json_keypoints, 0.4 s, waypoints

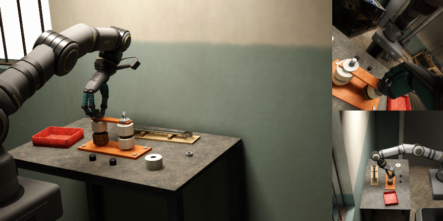R 505 46 906, 0 0 -100, -98 22 0, 12, tips 17 28 104, 20 52 105, 4 55 106. Base. Camera -610 -860 1319, 82 50 -28, 51 -86 -6
{"arm": {"points": [504.7, 46.1, 1026.4, 520.8, 42.3, 906.4, 489.1, 49.5, 906.4], "thumb": [16.9, 28.3, 103.8], "index": [20.2, 51.9, 105.1], "middle": [4.0, 54.8, 105.9]}, "base": [0.0, 0.0, 0.000]}

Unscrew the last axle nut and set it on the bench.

{"arm": {"points": [505.0, 46.0, 1026.0, 529.3, 40.1, 906.1, 481.6, 50.9, 905.9], "thumb": [12.1, 18.3, 104.2], "index": [20.2, 58.5, 105.1], "middle": [5.4, 59.4, 105.1]}, "base": [-0.1, 0.0, 0.000]}
